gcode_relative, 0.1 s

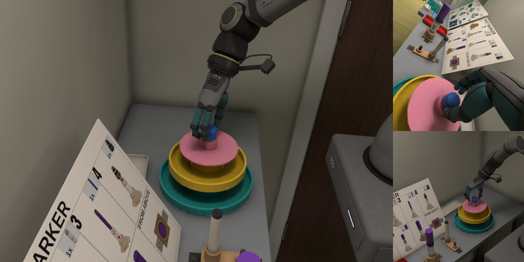R 441 -37 149, 0 -1 -100, 49 87 -1, 40, tips 13 13 104, 18 65 105, 4 65 105. Base. Camera 442 597 593, 3 -81 -58, -100 -8 5

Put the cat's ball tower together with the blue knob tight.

G91 G1 X-0.2 Y0.3 Z-0.9 A0.0 B0.0 C11.6 S39.5
